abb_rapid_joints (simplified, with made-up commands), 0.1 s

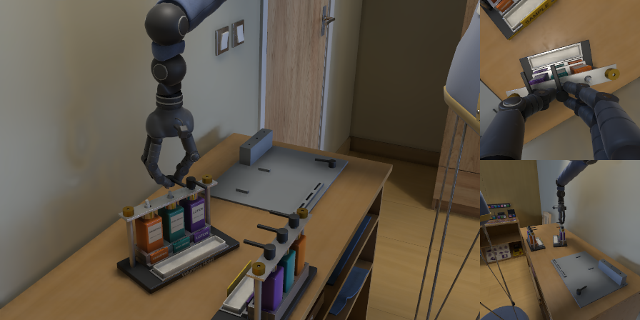R joints 90 30 -106 93 -72 -2 131, 805 -129 217, 2 1 -100, 92 38 3, 10, tips 0 -16 176, 15 15 177, -15 17 178. Torso joints 883. Base. Camera 704 1091 841, -5 -90 -43, -100 5 1
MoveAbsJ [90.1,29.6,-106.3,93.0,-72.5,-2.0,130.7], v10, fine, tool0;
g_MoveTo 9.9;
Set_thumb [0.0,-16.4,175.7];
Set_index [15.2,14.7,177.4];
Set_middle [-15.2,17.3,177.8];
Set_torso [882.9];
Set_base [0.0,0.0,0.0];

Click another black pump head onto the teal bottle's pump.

MoveAbsJ [89.4,29.7,-105.9,92.8,-71.9,-2.7,132.7], v80, fine, tool0;
g_MoveTo 0.0;
Set_thumb [0.0,5.2,165.8];
Set_index [15.2,-2.2,170.4];
Set_middle [-15.2,-1.7,169.9];
Set_base [0.1,0.0,0.0];
